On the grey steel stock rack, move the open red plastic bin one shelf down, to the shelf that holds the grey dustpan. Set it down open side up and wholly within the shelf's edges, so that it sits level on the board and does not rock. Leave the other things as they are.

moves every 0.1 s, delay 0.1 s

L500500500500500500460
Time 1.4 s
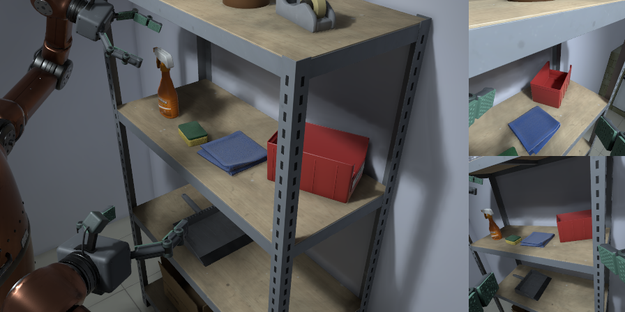C533 R463643419538522590593491463138e394692321 L449612549590542491478525406138e361651602

L499506499500500501460
L499516499500501503460
L499530498500501505460
L500543498500502507460
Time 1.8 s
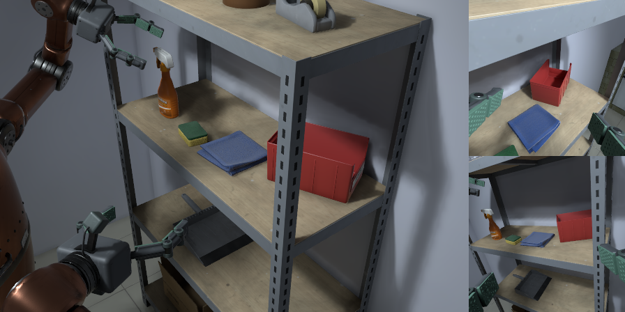C533 R463643419538522590593491463138e394692321 L449616548589544490477525406114e361653602

L502555498500503508460
L505564497499504508460
L511568496498506507460e483543498
L517569494496507506463
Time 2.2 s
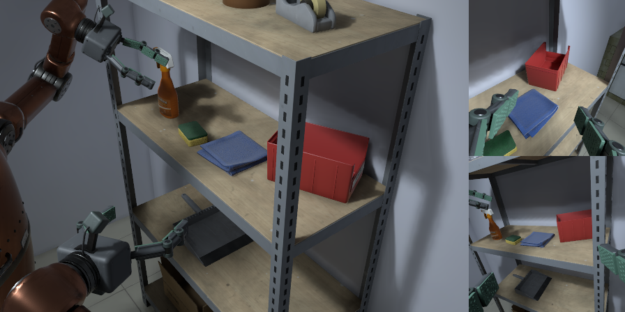C533 R463643419538522590593491463138e394692321 L450631548585551488473523406082e359661602

L526566492495508505500
L535560489493508503500
L545552485492509502500
L553542480492510501500
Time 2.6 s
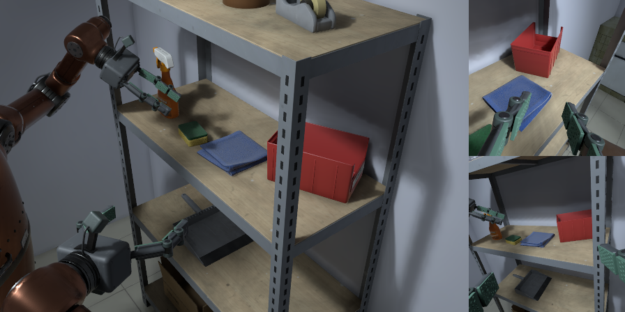C533 R463643419538522590593491463138e394692321 L458652545581554478464516408050e355673601

L559531477492510502500
L564522475493508503500
L568512478494506503500
L570504482496504503500
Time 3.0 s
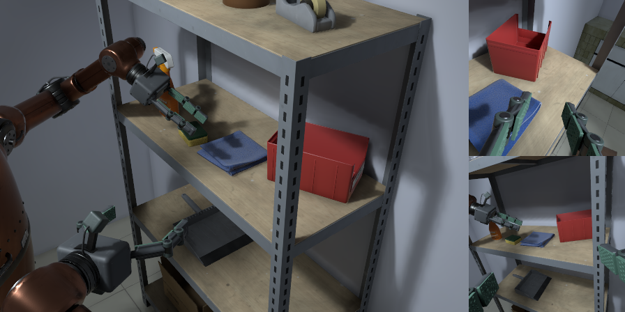C533 R463643419538522590593491463138e394692321 L477662538577554465455507411050e362675600

L571497486497501502500
L572492487e559470487
L571491485498499500500e561483482
L571491481498499499500e567496474
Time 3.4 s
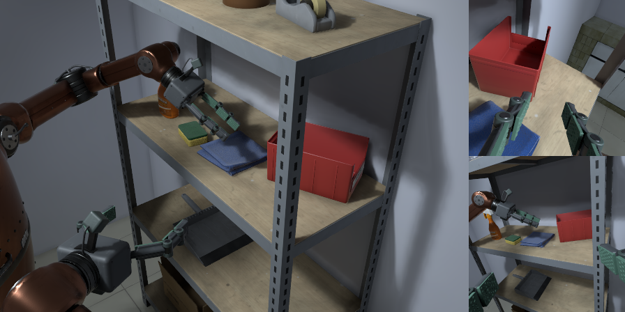C533 R463643419538522590593491463138e394692321 L499663533574555461452502412050e379664598

L569492477
L568493475500499500500
L563494474501499502500
L558495476502499504500
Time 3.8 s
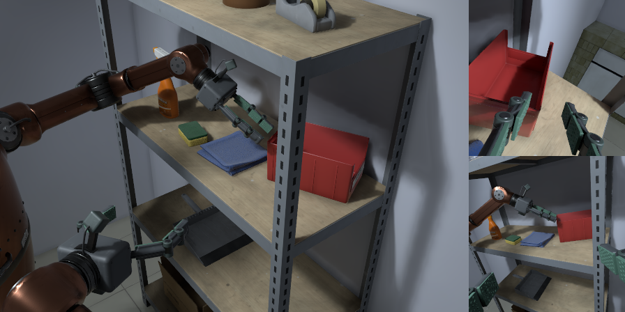C533 R463643419538522590593491463138e394692321 L520661526574555461452501412050e400664589

L552496478502499505500
L545497482503499505500
L536498486503498505500
L529498489503498505500
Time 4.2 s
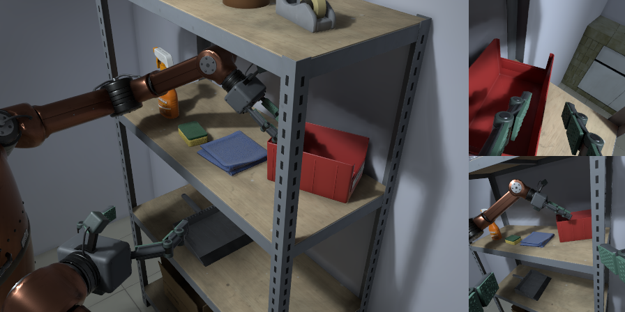C533 R463643419538522590593491463138e394692321 L538661519570561462453500412050e421661574

L520498493
L511498496501499502500
hold
R499499500
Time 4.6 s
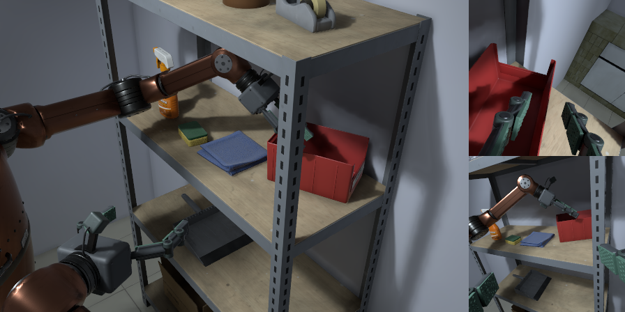C533 R463643419538522590593491463138e394692321 L543661517568564464454500411050e426659569

hold
hold
hold
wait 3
L502509497500501500474
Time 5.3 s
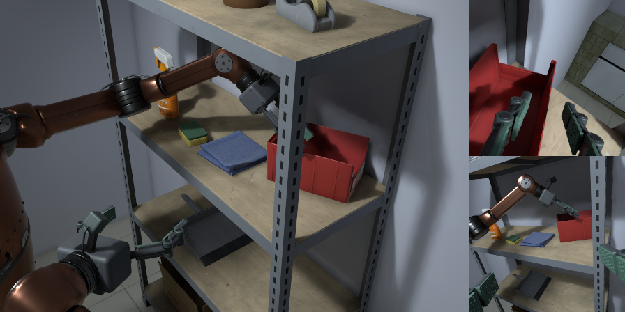C533 R463643419538522590593491463138e394692321 L543661517568564464454500411050e426659569

L504520495501501501500
L507532493
L508536494
L507534495
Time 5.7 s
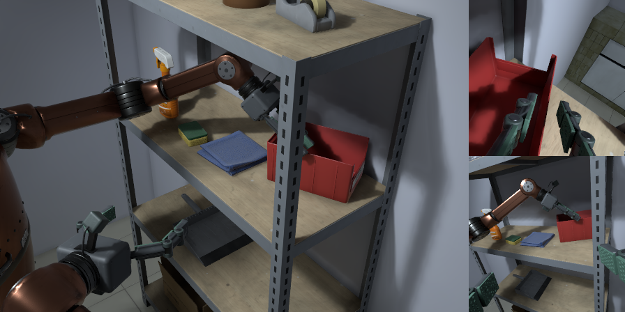C533 R463643419538522590593491463138e394692321 L545668515567565464453500412025e427662568

L505528497
L503518498
hold
hold
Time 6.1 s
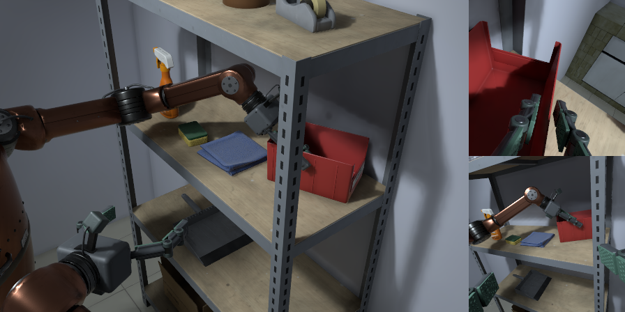C533 R463643419538522590593491463138e394692321 L546676515567565464453500412024e426666567

L500500500500500500476
hold
hold
hold
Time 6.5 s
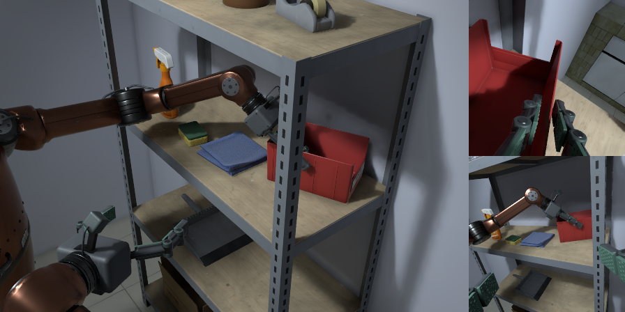C533 R463643419538522590593491463138e394692321 L546676515567565464453500412011e427666567

hold
hold
hold
hold
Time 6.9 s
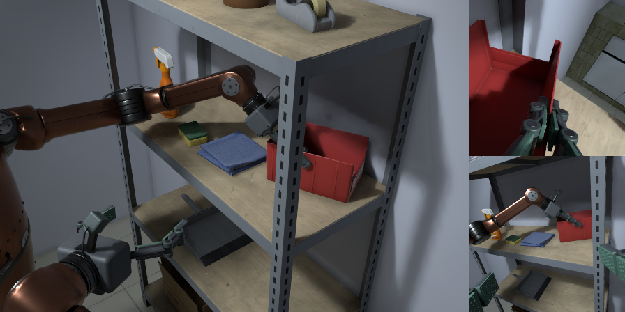C533 R463643419538522590593491463138e394692321 L546676515567565465453501412003e427666567

L499498500499500500500
L499493500
L500486500
L500478500
L500471499
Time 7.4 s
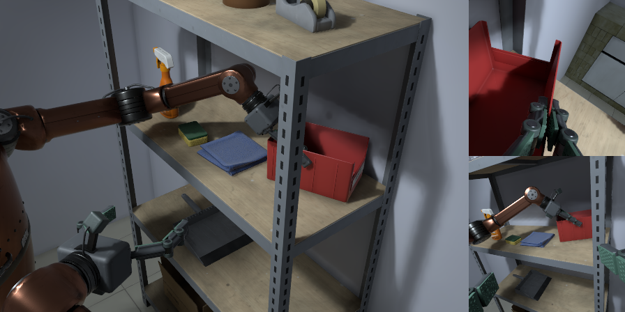C533 R463643419538522590593491463138e394692321 L546674515567565464453499412003e427665567

L499470500
L499472500
L499481500501500499500
L499489500
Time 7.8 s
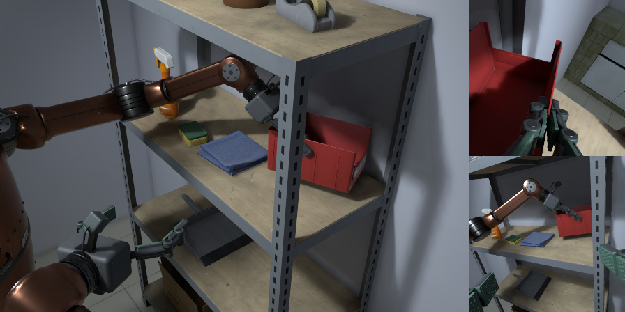C533 R463643419538522590593491463138e394692321 L547666515567565464453499412003e428661566

hold
L499497500501500499500
hold
hold
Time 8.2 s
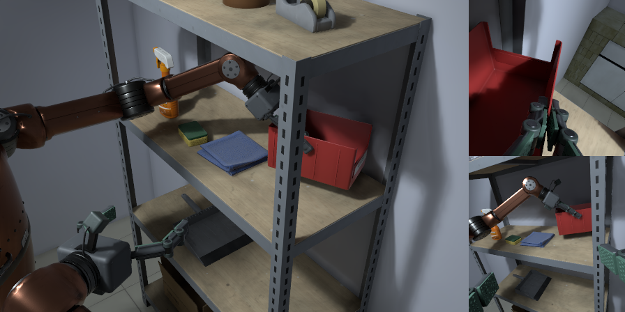C533 R463643419538522590593491463138e394692321 L547664515567565464453499412003e429660566

hold
hold
L489497497501502499500e497504504
L478495494501503499500
L460492489501506499500
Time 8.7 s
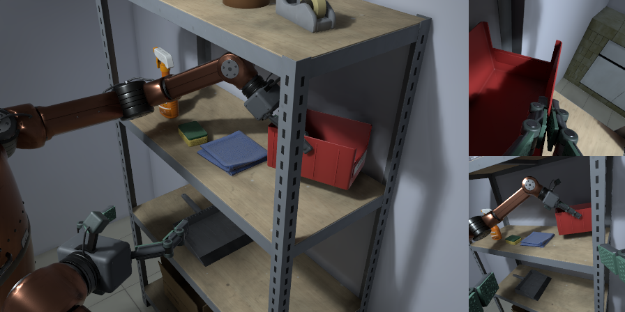C533 R463643419538522590593491463138e394692321 L545664514567564464452500412003e428660566

L445489485501508500500
L433488482501510500500
L428488479500511500500
L425489478500511500500
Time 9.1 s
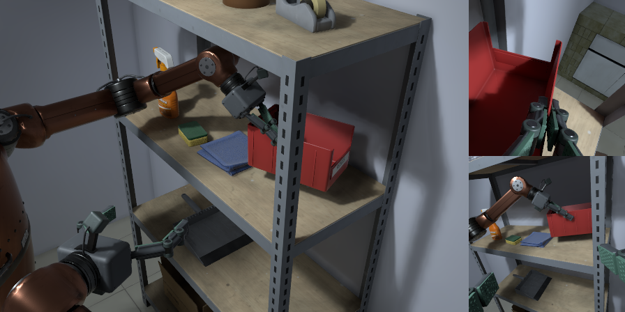C533 R463643419538522590593491463138e394692321 L529661510565564459446501416003e422661573

L424490477500512500500
L424491476501512500500
L424493476501512501500e470498522
L424495475501511501500
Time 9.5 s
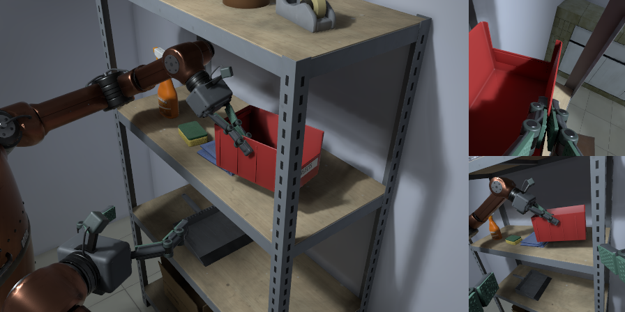C533 R463643419538522590593491463138e394692321 L506658503560564451437501423003e411660582

L424497474501511501500
L425500473501511500500
L425503472500511500500
L427508471500511500500
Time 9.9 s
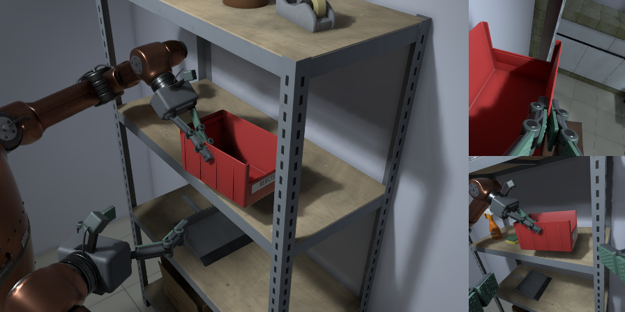C533 R463643419538522590593491463138e394692321 L483658495554564446428501430003e402659588

L429514470500511500500
L433522470501510500500
L437532470501509500500
L445544475500508500500e482528505
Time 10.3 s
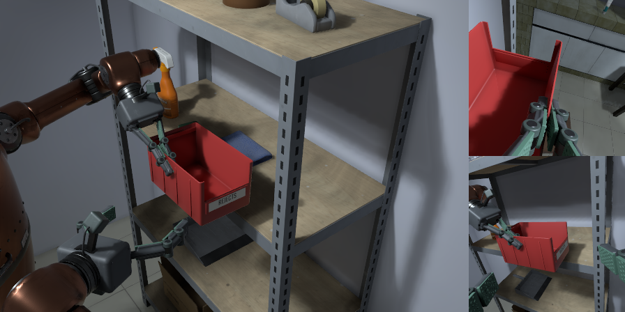C533 R463643419538522590593491463138e394692321 L461663485548564440421501438003e394660592

L454555480500506500500e479536505
L466565488e474542504
L476570494e469542504
L486573501e464542503
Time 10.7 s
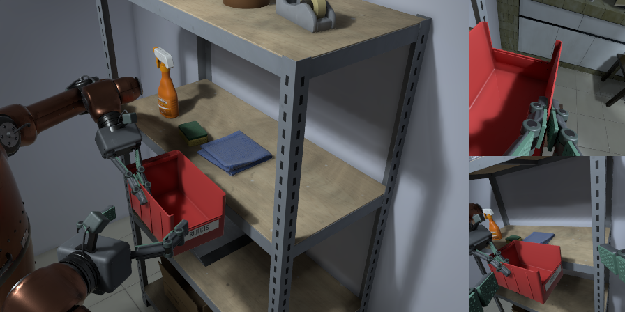C533 R463643419538522590593491463138e394692321 L448680479544564437418500443003e388670594

L493575505e462541502
L500575510501498500500
L505575512501497500500
L509574514501496500500
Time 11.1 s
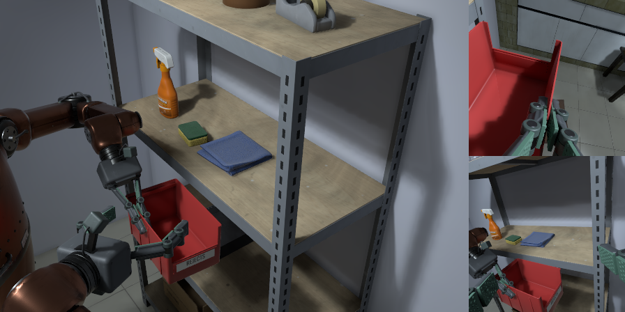C533 R463643419538522590593491463138e394692321 L446707481544564437418500442003e373686594

L511574515501496500500
L514574517501495500500
L516573518501495500500
L519572518501494500500
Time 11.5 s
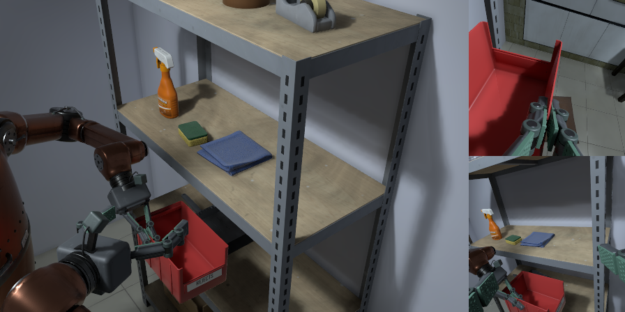C533 R463643419538522590593491463138e394692321 L451730486547564439421500439003e363697592

L523571519501493500500
L528568520501492499500
L533565521501490499500
L540560523501489499500
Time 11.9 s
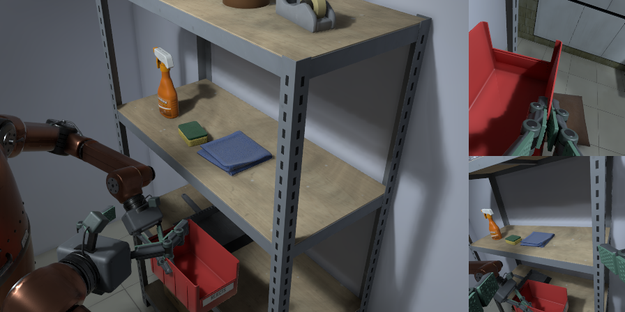C533 R463643419538522590593491463138e394692321 L459752492552564443426500433003e359706587

L546555525501488500500
L552549527502489500500
L557543529501490500500
L560536531501491499500
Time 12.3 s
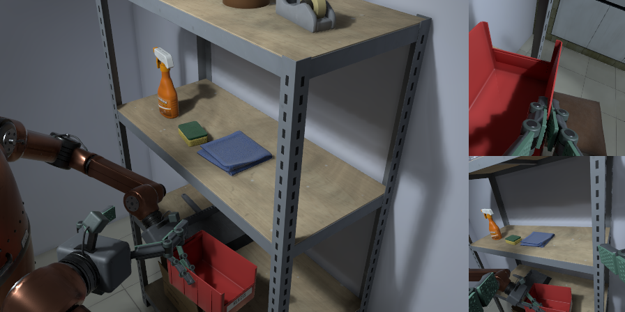C533 R463643419538522590593491463138e394692321 L474769500557565449434500425003e364714580

L563531532501492499500
L565526534501493499500
L565524534501494499500
L562523533
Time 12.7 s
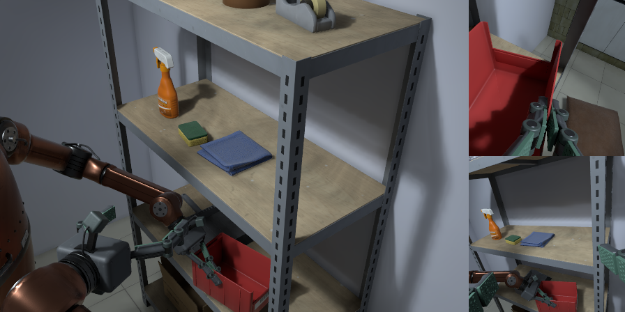C533 R463643419538522590593491463138e394692321 L491779508560565453439499421003e372718575

L554525528501496499500
L538527520
L523527512
L511521505
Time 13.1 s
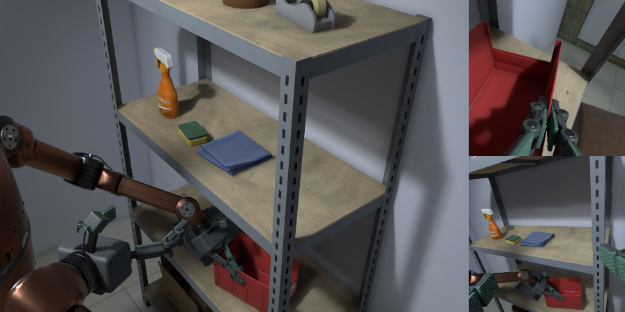C533 R463643419538522590593491463138e394692321 L506788517562565455441499419003e383722566

L505514502
hold
hold
hold
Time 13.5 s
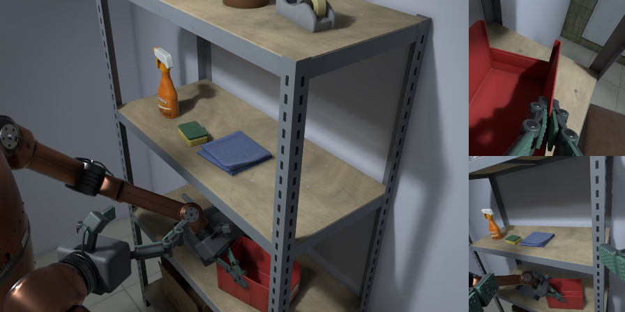C533 R463643419538522590593491463138e394692321 L508792517563565456442501419003e385725562

hold
L500501500499500500526
hold
hold
hold
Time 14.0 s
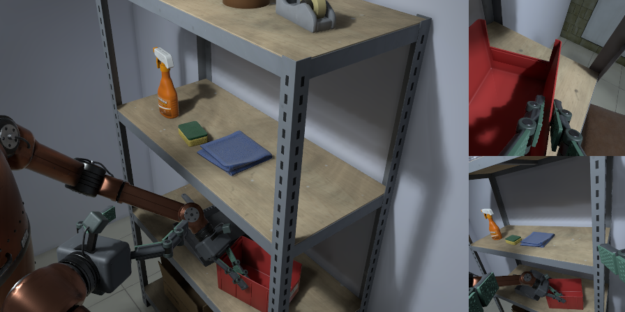C533 R463643419538522590593491463138e394692321 L508793517563564456442500419019e385725561

hold
hold
L499498500500500500528
L497491501
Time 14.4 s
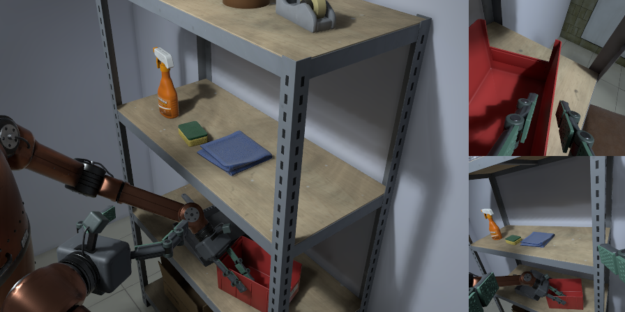C533 R463643419538522590593491463138e394692321 L508793517563564456442500419032e385726561

L494482502
L489470502e490486522
L483462500e485482528
L474460493e480480531
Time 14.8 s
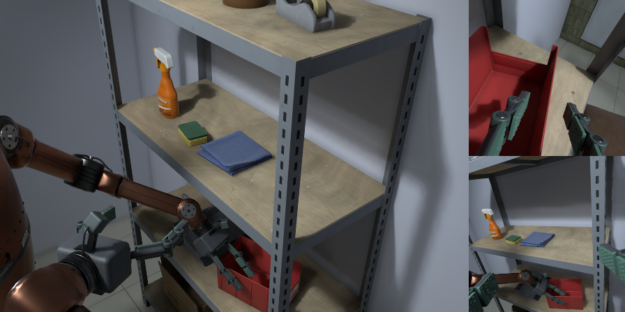C533 R463643419538522590593491463138e394692321 L506785518563564456442501418060e382722567

L465463485e477480531
L457471475e474483527
L451478467e472488520
L449486463e472496512
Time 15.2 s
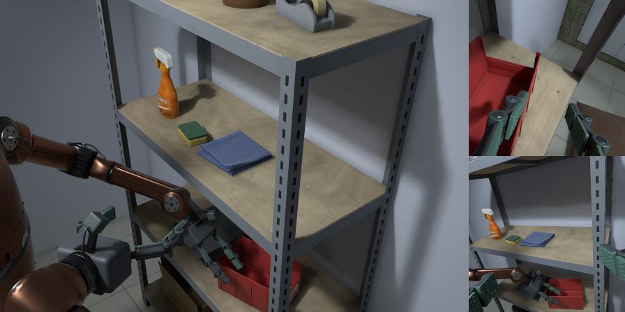C533 R463643419538522590593491463138e394692321 L496776513563564456442501418060e376717574

L451491462
L455495464
L461498467
L468499473
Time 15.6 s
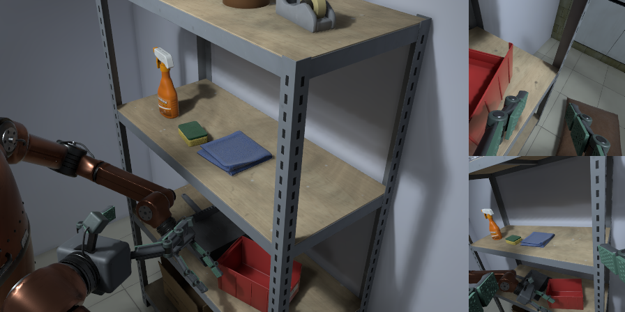C533 R463643419538522590593491463138e394692321 L480773502563564456442501418060e367717577

L474499478
L482500485
hold
hold
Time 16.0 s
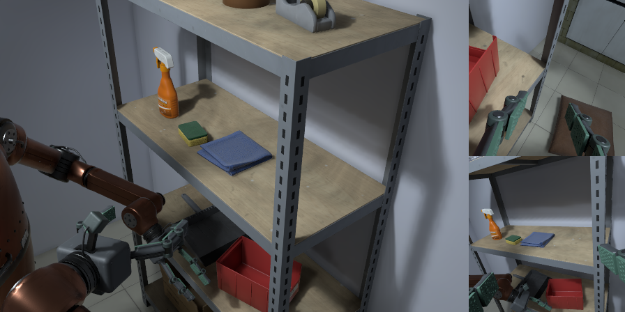C533 R463643419538522590593491463138e394692321 L473773495563564456442501418060e361721575

hold
hold
hold
hold
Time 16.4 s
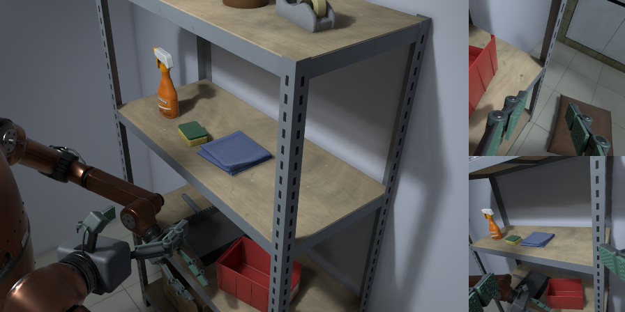C533 R463643419538522590593491463138e394692321 L472773495563564456442500418060e361721575

hold
L500500499
hold
hold
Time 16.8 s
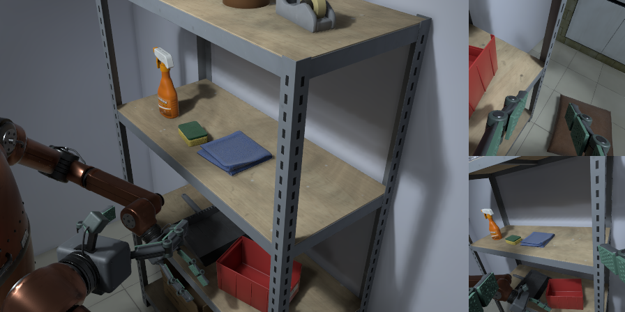C533 R463643419538522590593491463138e394692321 L472773495563564456442500419060e361721575

hold
L500500500
done
